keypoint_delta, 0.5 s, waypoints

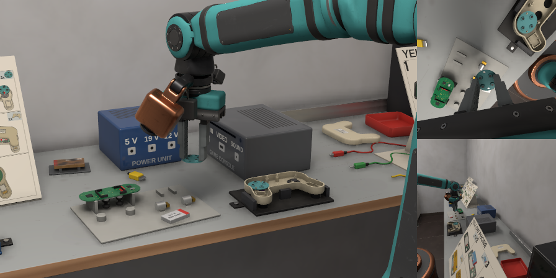R -27 429 1197, -1 100 0, 95 1 -30, 27. Camera 542, 0 32 95, 100 -1 0

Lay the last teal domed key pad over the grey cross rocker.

R653525559506501503497500503
